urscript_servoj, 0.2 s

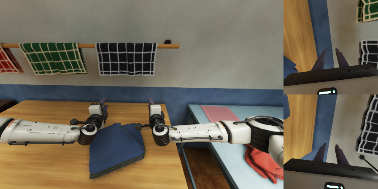R joints 77 26 -103 105 -12 -77 13, 638 -53 1030, 99 8 -15, 15 2 99, 39. L joints 91 44 -123 111 -12 -73 30, 646 234 1022, 98 9 -15, 15 2 99, 42. Torso joints 399. Base. Head 0 32. Camera 160 0 1390, 85 0 -53, 0 -100 0
servoj([1.3360, 0.4476, -1.8018, 1.8308, -0.2044, -1.3353, 0.2273]) # right
rq_move(178) # right
servoj([1.5930, 0.7694, -2.1540, 1.9340, -0.2097, -1.2655, 0.5231]) # left
rq_move(171) # left
set_torso([0.399])
set_base([0.000, 0.000, 0.0000])
set_head([-0.0016, 0.5592])

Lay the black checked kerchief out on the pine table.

servoj([1.3012, 0.4201, -1.8248, 1.7737, -0.3835, -1.3879, 0.2891]) # right
rq_move(172) # right
servoj([1.5483, 0.7756, -2.1586, 1.8824, -0.4094, -1.2869, 0.6013]) # left
set_base([0.000, 0.000, 0.0003])
